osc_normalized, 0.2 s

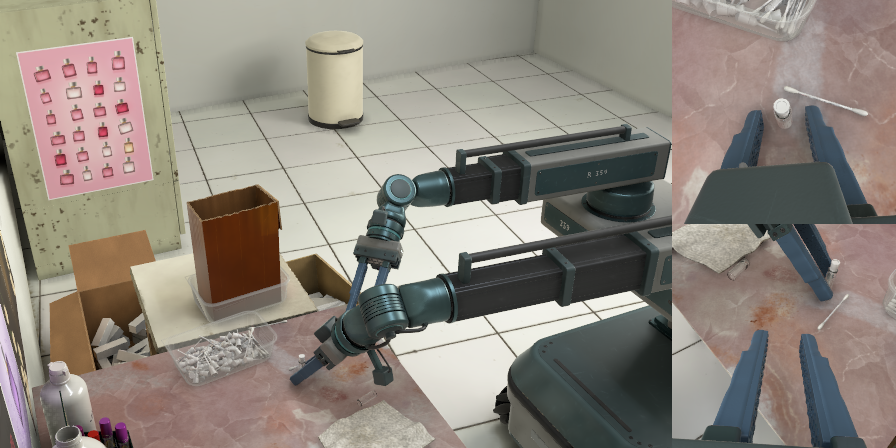R 687 -85 560, 58 58 -57, 71 -71 0, 26. L 817 -29 512, 35 -54 -77, -83 -55 1, 34. Camera 1178 986 1413, -33 -80 -50, -92 39 -2

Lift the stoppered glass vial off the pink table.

[0.000, 0.000, 0.000, 0.000, 0.000, 0.000, 0.36, 0.000, 0.000, 0.000, 0.004, 0.004, -0.001, 1.00]
